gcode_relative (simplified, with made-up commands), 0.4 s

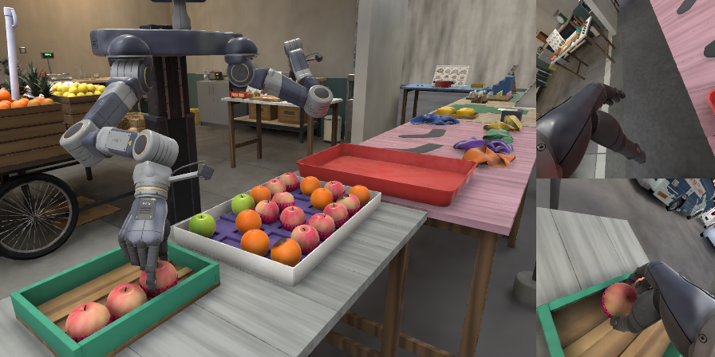R 642 -434 872, 0 0 -100, 75 -66 0, 41, tips 15 9 124, 15 84 125, 6 45 63, -10 43 56, -22 42 51. L 43 577 1069, 0 0 -100, 50 -87 0, 96, tips 15 12 123, 21 -106 124, 4 -106 125, -13 -107 122, -28 -104 102. Base. Camera 1243 -681 1257, -72 62 -31, 66 75 -1

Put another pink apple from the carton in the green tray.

T1 G91 G1 X0.6 Y0.0 Z-11.1 A0.0 B0.0 C0.0 S27.1
T1 M100 (thumb) -0.6 -18.6 2.0
T1 M100 (index) -1.5 17.8 2.1
